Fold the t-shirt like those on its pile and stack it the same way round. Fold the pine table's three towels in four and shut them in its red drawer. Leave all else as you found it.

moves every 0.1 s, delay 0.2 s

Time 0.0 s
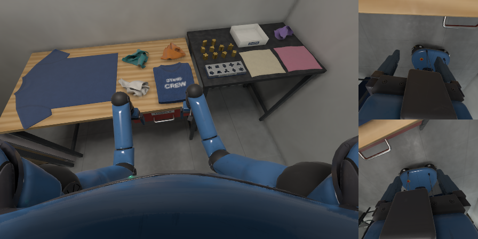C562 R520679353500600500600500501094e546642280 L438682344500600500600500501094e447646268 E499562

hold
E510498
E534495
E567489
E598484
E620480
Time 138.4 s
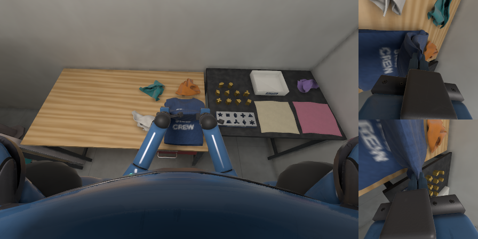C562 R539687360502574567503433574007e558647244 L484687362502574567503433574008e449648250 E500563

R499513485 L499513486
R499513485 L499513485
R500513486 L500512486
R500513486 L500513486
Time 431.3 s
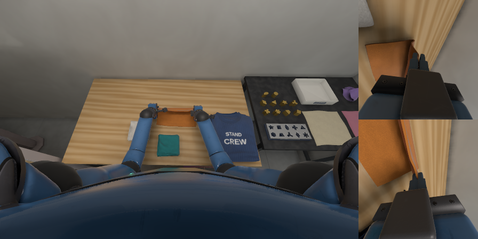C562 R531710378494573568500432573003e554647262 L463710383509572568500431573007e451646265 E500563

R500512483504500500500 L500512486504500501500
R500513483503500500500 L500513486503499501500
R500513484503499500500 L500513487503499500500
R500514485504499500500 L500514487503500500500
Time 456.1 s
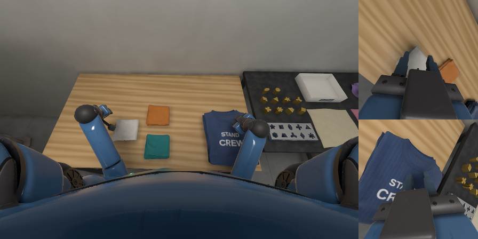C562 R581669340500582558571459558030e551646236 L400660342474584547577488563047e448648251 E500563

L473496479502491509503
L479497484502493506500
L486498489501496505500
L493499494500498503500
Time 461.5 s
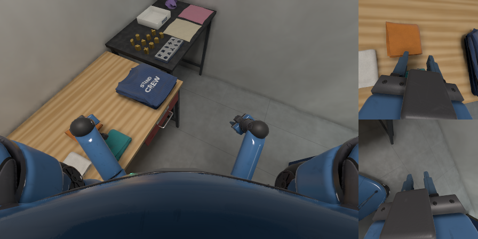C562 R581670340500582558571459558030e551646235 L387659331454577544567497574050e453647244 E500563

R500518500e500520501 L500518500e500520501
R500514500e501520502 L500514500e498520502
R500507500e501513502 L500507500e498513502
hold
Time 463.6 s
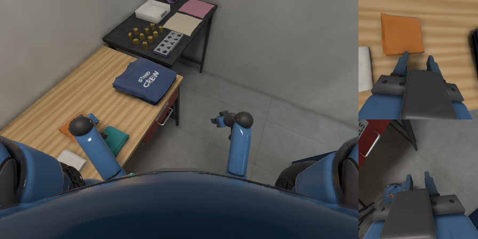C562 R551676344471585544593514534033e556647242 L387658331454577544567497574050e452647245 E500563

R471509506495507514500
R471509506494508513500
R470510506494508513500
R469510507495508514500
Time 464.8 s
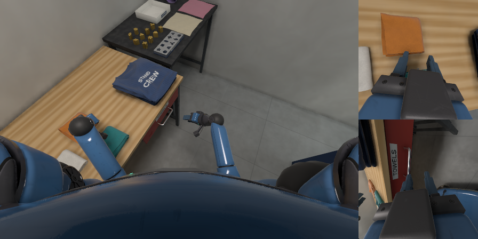C562 R511692354439568542572569492033e557648252 L387658331454577544567497574050e452647245 E500563

R471517509496507512500
R475514508496506510500
R481511506497505508500
R487508505499503506500
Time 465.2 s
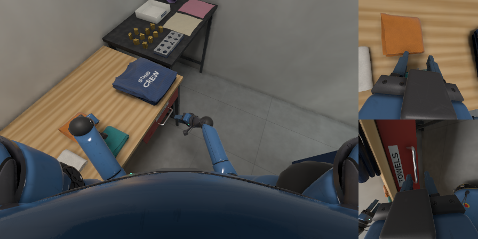C562 R497700359432558544555581479033e555647258 L387658331454577544567497574050e452647245 E500563

R494504502
hold
R500500500500500500500
R500500500
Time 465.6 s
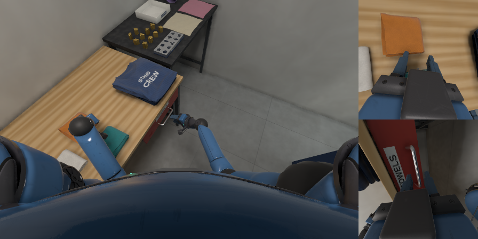C562 R492703360429554546548584476033e554647260 L387658331454577544567497574050e452647245 E500563

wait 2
R499500500
R498501501
R497502502
R496503502
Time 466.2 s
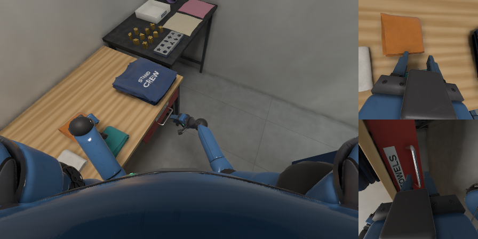C562 R491703361429554546548584476033e554647261 L387658331454577544567497574050e452647245 E500563

R496503502
R496502503
R496502503
R496503502
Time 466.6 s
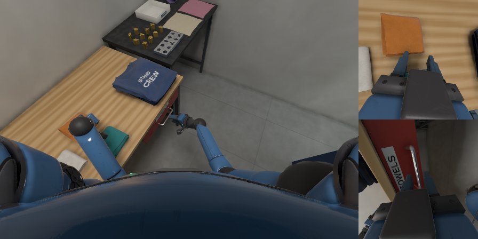C562 R490704362429554546548584476033e553646262 L387658331454577544567497574050e452647245 E500563

R496503502
R496503503
R496503503
R496502502
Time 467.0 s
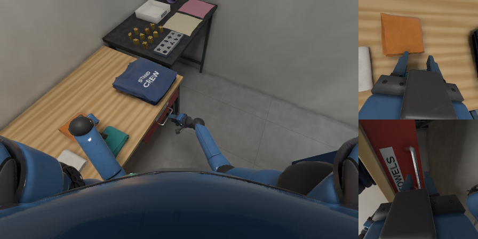C562 R488706363429554546548584475033e552646265 L387658331454577544567497574050e452647245 E500563

R496502502
R497502503
R497503503
R496503502
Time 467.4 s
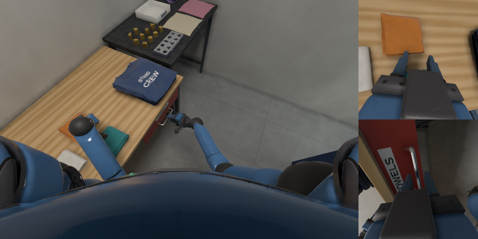C562 R486707364429554546548584476033e551646267 L387658331454577544567497574050e452647245 E500563

R496502502
R496503502
R496503502
R496502502
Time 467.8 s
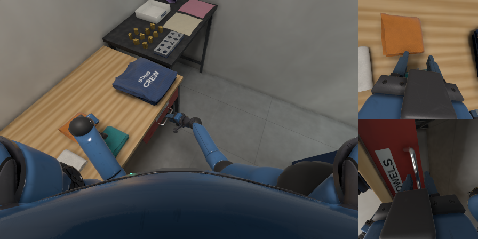C562 R484708365429554546548584476033e550645269 L387658331454577544567497574050e452647245 E500563

R496502503
R496502503
R496503502
R497503502500501499500
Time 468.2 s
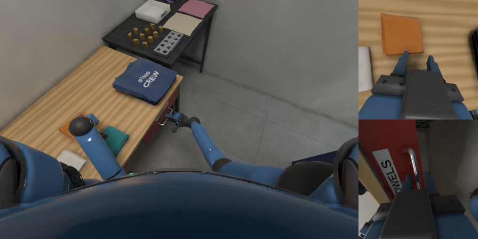C562 R483709366429554546548584476033e549644271 L387658331454577544567497574050e452647245 E500563

R497503503
R496502502500500500500
R496502502
hold
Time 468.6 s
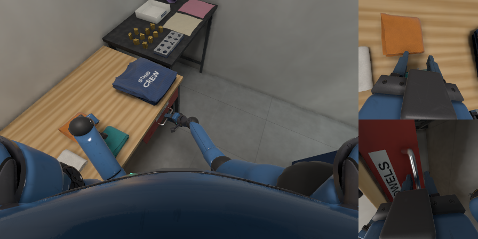C562 R481711367430554546549584475033e548644273 L387658331454577544567497574050e452647245 E500563

hold
hold
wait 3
R501500501
hold
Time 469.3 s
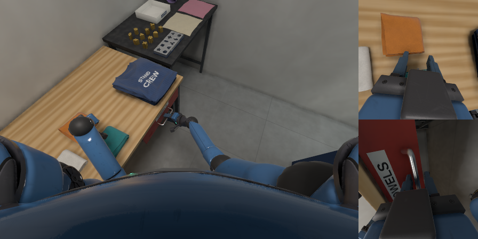C562 R480711368430554546549584475033e547644274 L387658331454577544567497574050e452647245 E500563

R500499500
hold
R500500500500500500467
R500500500
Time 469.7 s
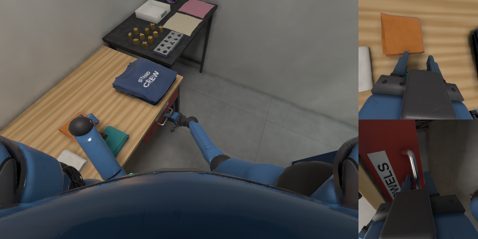C562 R481711368430555546549584475033e547644274 L387658331454577544567497574050e452647245 E500563

hold
hold
hold
hold
hold
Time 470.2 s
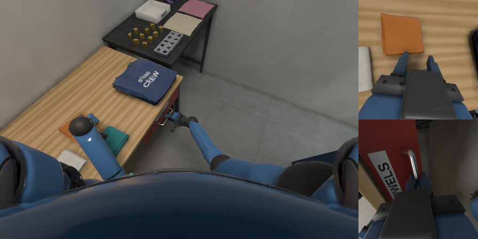C562 R480711368430554546548584475012e547644274 L387658331454577544567497574050e452647245 E500563

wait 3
R502502498
R505502497
R506502496
R507502496
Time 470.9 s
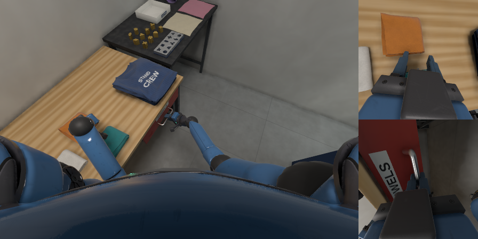C562 R481710368430554546548584475012e548644273 L387658331454577544567497574050e452647245 E500563

R507502496
R507502496
R507502496
R507502497
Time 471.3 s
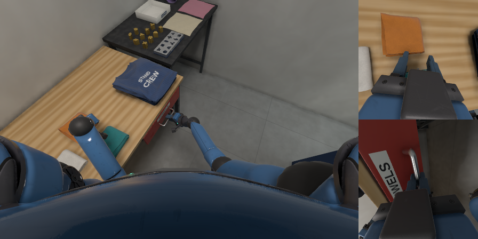C562 R483711367430554546548584475012e549644272 L387658331454577544567497574050e452647245 E500563

R506502497
R506502497
R507502496
R507502496
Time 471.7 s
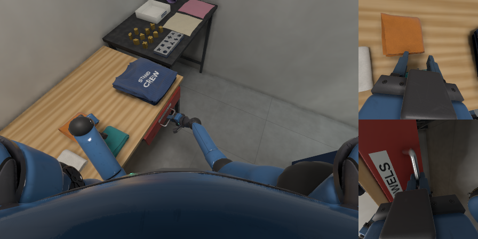C562 R485711366430554546548584475012e550645270 L387658331454577544567497574050e452647245 E500563

R507502497
R507502497
R507502497
R507502497
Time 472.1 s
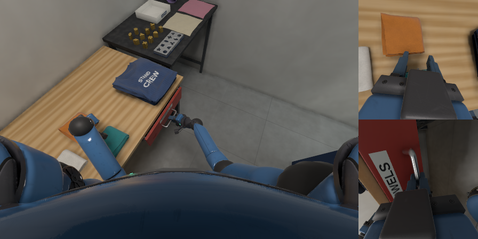C562 R488711365430554546548584475012e551645268 L387658331454577544567497574050e453647245 E500563

R507502497
R507502497
R507502497
R507502497
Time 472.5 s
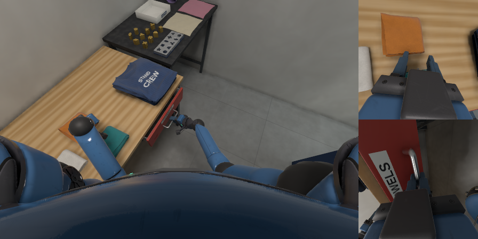C562 R490711363430554546548584475012e552646267 L387658331454577544567497574050e452647245 E500563

R507502497
R507502497
R507502497
R507502497
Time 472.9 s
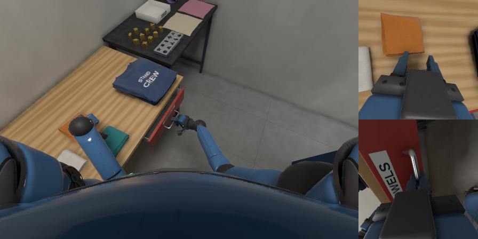C562 R492711362430554546548584475012e553646265 L387658331454577544567497574050e452647245 E500563

R507502497
R507502497
R507502497
R507502498
